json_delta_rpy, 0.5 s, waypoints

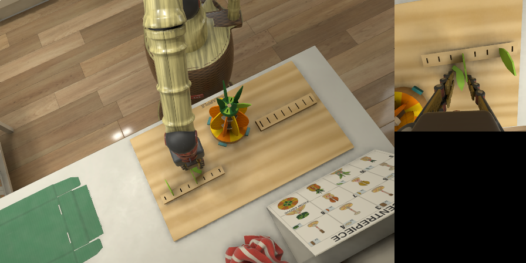R 530 -41 32, 0 0 -100, 24 -97 0, 35. Camera 780 29 1028, -34 -4 -94, 12 99 -8

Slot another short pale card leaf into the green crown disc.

{"arm": {"position": {"x": -0.8, "y": -0.2, "z": -2.3}, "rotation": {"roll": -0.1, "pitch": 0.0, "yaw": 0.0}, "grip": 0.19}}
